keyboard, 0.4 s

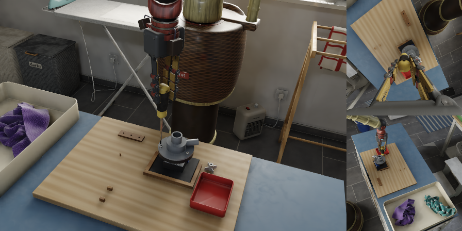R -7 466 740, 0 100 0, 74 0 67, 31. Camera 759, 2 59 81, 100 -4 0

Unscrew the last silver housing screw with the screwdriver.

> a3 s1 e51 x31
